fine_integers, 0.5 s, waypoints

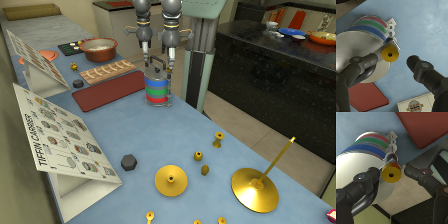R 495 -159 1085, 0 0 -100, -88 -47 0, 31, tips 0 -25 145, 23 102 129, 0 24 146, -23 102 129. L 562 -1 1108, 0 0 -100, 88 47 0, 38, tips 0 29 145, 23 -103 129, 0 -26 146, -23 -102 129. Base. Camera 1237 248 1456, -70 -26 -67, -37 93 2
49465,-15907,108467,-26946,16080,-27,3131,0,-2522,14486,2303,10249,12915,0,2379,14615,-2303,10249,12924,56200,-74,110754,-16123,-26911,21,3781,0,2913,14475,2303,-10279,12897,0,-2638,14635,-2303,-10218,12897,0,0,0

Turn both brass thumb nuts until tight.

49452,-15868,108486,-26954,16086,-35,3064,0,-2455,14475,2303,10280,12887,0,2322,14586,-2303,10181,12935,56088,-333,110354,-16157,-26907,9,3728,0,2749,14493,2303,-10263,12914,0,-2545,14648,-2303,-10239,12901,-23,-12,-2
